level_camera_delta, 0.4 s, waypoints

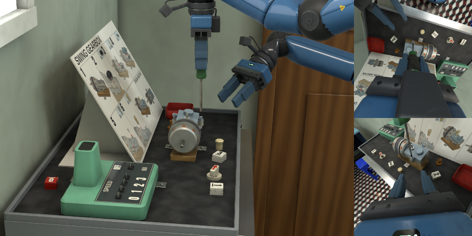R 148 496 1479, -64 54 -54, -65 0 76, 42. L 66 383 1418, 3 100 -3, -5 -3 -100, 30. Base. Camera 596, 1 35 94, 100 -2 0

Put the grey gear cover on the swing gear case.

R499501501500500500500 L501506499495393503470 B500500500
